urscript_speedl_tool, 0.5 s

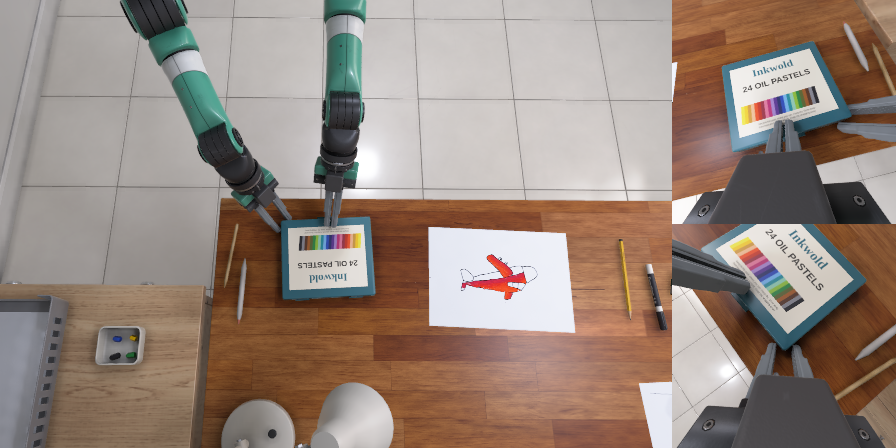R -114 934 276, 34 89 -30, -67 0 -74, 23. L -7 909 270, -9 81 -58, -99 0 16, 3. Base. Camera 949, 0 96 28, 100 0 0

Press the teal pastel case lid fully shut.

speedl(in_tool([0.000, -0.001, 0.000, 0.00, 0.00, 0.00]), a=5) # right
rq_move(202) # right
speedl(in_tool([-0.011, 0.001, 0.016, 0.01, 0.00, 0.00]), a=5) # left
rq_move(254) # left
set_base([0.000, 0.000, 0.000])
